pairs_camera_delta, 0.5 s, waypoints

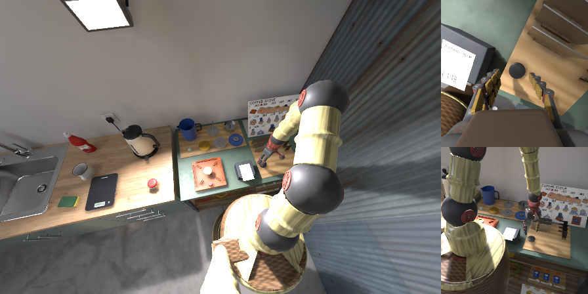R 311 90 1038, -1 50 86, 75 -57 34, 71. Base. Camera 1896, 0 -50 -87

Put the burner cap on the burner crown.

position x=+10 y=+34 z=+59 rotation rx=+0.2 ry=+0.5 rz=-0.7 | base forward=+0 left=+0 turn_left=+0.0
